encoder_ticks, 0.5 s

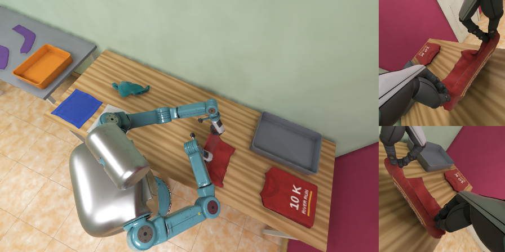R joints 71 8 -77 99 41 -115 112, 447 -17 219, -11 8 -99, 82 -56 -14, 0, tips 11 38 125, 22 48 125, 4 52 126. L joints 62 9 -30 61 50 -88 -37, 591 110 219, -7 12 -99, -46 88 14, 0, tips 17 -36 124, 21 -51 126, 7 -50 125. Torso joints 391. Base. Camera 172 -237 1296, 24 37 -90, 91 -41 8
2861,2141,1167,3175,2519,740,3319,0,11,38,125,22,48,125,4,52,126,2751,2153,1709,2747,2620,1045,1630,0,17,-36,124,21,-51,126,7,-50,125,391,0,0,2048

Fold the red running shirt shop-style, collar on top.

2861,2145,1168,3174,2519,745,3314,0,18,70,110,18,28,115,5,41,120,2757,2148,1707,2732,2619,1049,1625,0,18,-64,112,19,-32,117,5,-41,120,391,-51,49,2048
